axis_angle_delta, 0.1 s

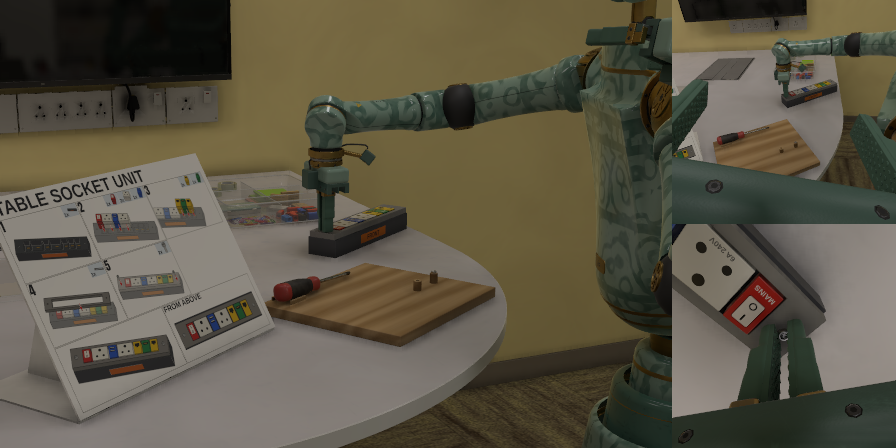R 622 -307 60, 0 -1 -100, -43 90 -1, 8. L 221 307 445, 53 -85 -7, -82 -49 -30, 110. Base. Camera 607 1715 545, 0 -97 -23, -100 0 0

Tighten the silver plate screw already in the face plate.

right position: -0.1 0.0 0.0; rotation: -0.16 0.22 0.96 0.4; gripper: 0.0
left position: 0.0 0.0 0.0
base: 0.0 0.0 0.0
